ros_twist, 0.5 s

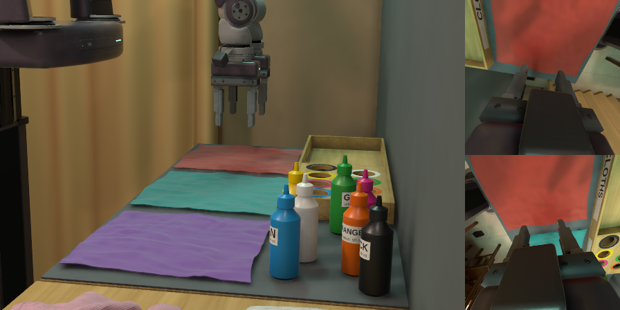R 439 -31 102, 0 0 -100, 100 0 0, 57. L 440 128 103, 0 0 -100, -100 0 0, 56. Base. Camera 685 -1446 337, -17 96 -21, 98 18 1

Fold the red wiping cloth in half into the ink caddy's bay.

right_twist: {linear: {x: -0.001, y: 0.000, z: -0.055}, angular: {x: 0.00, y: 0.00, z: 0.00}}
right_gripper: {position: 0.057}
left_twist: {linear: {x: 0.002, y: 0.001, z: -0.055}, angular: {x: 0.00, y: 0.00, z: 0.00}}
left_gripper: {position: 0.056}
cmd_vel: {linear: {x: 0.000, y: 0.000}, angular: {z: 0.000}}
